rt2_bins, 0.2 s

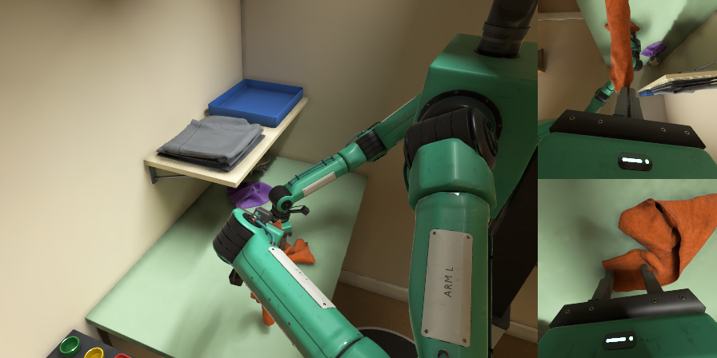R 519 -4 14, 0 -1 -100, -79 61 0, 50. L 382 318 410, 24 -80 -55, 96 12 24, 3. Base. Camera 63 836 953, 43 -71 -56, -85 -53 2

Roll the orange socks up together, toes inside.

0 128 128 126 128 128 128 139 128 128 128 128 128 128 245 128 128 128
